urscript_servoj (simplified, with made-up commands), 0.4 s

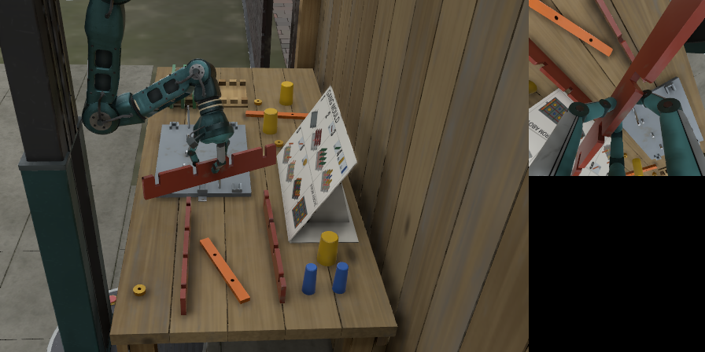R joints -3 -17 137 -36 -100 -126, 287 -52 203, -1 1 -100, -43 90 2, 27, tips 0 -9 152, 25 14 153, -25 14 153. Torso joints 836. Base. Camera 280 -1291 1054, 9 81 -58, 100 -8 5
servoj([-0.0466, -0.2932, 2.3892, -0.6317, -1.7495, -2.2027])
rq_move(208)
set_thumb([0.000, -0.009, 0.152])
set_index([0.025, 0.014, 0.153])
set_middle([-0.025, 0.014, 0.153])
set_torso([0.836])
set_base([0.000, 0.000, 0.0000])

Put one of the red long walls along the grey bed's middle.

servoj([-0.6757, -0.3194, 2.4030, -0.7030, -1.8755, -1.9951])
rq_move(234)
set_thumb([0.000, 0.006, 0.143])
set_index([0.021, 0.012, 0.151])
set_middle([-0.021, 0.011, 0.152])
set_base([0.000, 0.000, -0.0003])
